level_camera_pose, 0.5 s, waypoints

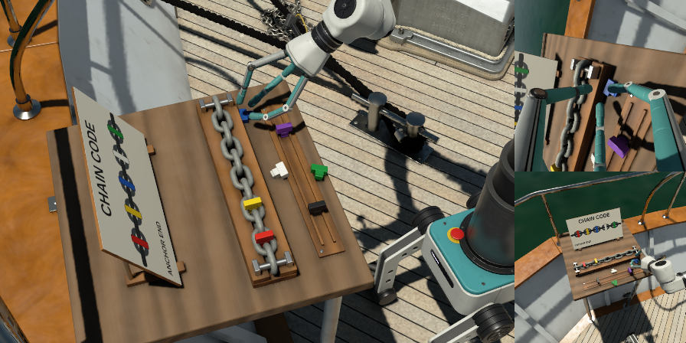R -29 1065 994, -68 72 -13, 73 68 -5, 30, tips 0 -22 199, 18 11 200, -18 11 199. Base. Camera 1928, -1 79 61, 100 1 0
R493766499432572487573568495030t500500500i500500500m500500500 B500500500

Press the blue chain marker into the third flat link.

R493767501429570489569572510030t500501500
